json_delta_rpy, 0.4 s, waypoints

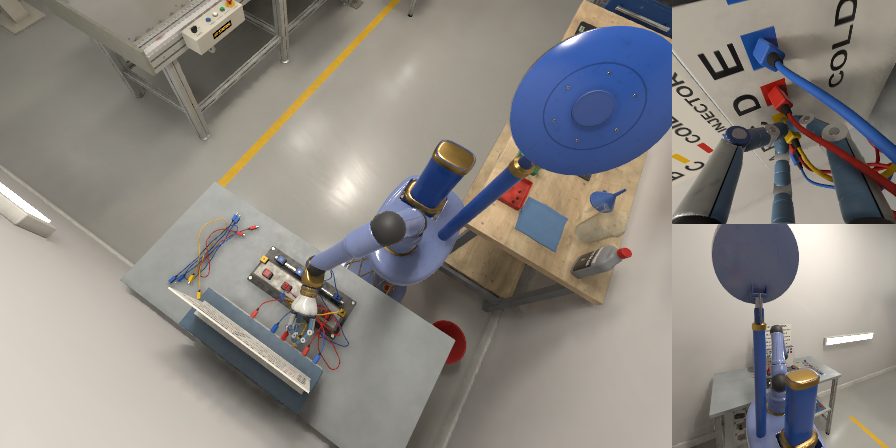R 620 -123 198, 91 29 -30, -42 63 -65, 3, tips 0 -3 142, 13 5 146, -12 4 146. Base. Camera 625 -59 1315, -35 -15 -92, -54 84 7

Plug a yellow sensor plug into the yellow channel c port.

{"arm": {"position": {"x": 13.4, "y": -0.4, "z": -0.1}, "rotation": {"roll": 0.0, "pitch": 0.0, "yaw": -0.1}, "grip": 0.04, "thumb": {"thumb_x": 0.0, "thumb_y": 10.3, "thumb_z": -6.6}, "index": {"index_x": -21.9, "index_y": -11.1, "index_z": -14.1}, "middle": {"middle_x": 22.2, "middle_y": -10.5, "middle_z": -14.9}}, "base": {"forward": 0.1, "left": 0.0, "turn_left": 0.0}}
